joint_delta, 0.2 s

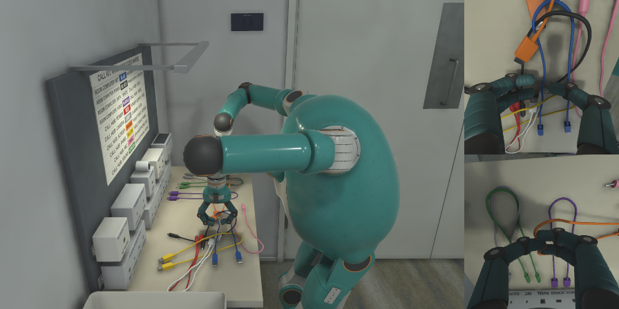R joints 75 77 -68 135 82 -81 -14, 332 -224 58, 0 0 -100, 0 100 0, 0, tips 0 -3 125, 12 1 127, -12 3 127. L joints 104 45 -98 121 84 -66 96, 348 63 28, 0 0 -100, -100 4 0, 18, tips 0 18 129, 12 -17 130, -12 -17 130. Torso joints 461. Base. Camera 284 1058 682, 1 -93 -38, -100 -1 -1

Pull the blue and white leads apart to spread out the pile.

R500500500501500500500500t500513490i500488492m500488493 L482483476493463523498501t500500500i500500500m500500500 B500500500
